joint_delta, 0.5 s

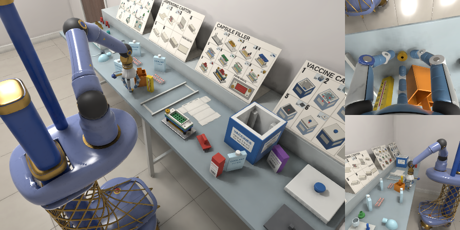R joints -77 55 -43 99 51 46 -42, 392 356 34, 1 1 -100, 61 79 1, 39, tips 0 -27 147, 24 13 146, -24 14 147. Torso joints 561. Base. Camera -102 -710 906, 44 57 -69, 79 -61 0

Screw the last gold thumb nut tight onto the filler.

R506513510499512487492501t500499500i500500500m501500500
